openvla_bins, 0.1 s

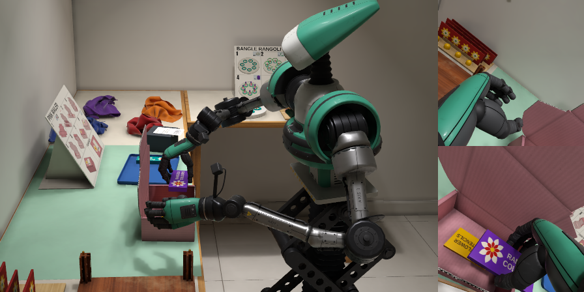R -137 104 1899, -3 94 35, -100 -1 -3, 51, tips 15 2 125, 21 68 126, 4 68 125, -13 67 121, -28 63 109. L -164 153 1618, -62 -3 79, 78 -20 60, 36, tips 15 -21 124, 21 -72 126, 4 -72 125, -13 -73 122, -27 -74 110. Base. Camera 1688, 3 -94 -35

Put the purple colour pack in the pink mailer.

124 143 121 128 128 128 96 128 128 128 128 128 128 128 128 128 128 128 128 128 128 128 128 128 128 128 128 128 96 128 128 128 128 128 128 128 128 128 128 128 128 128 128 128 128 128 128
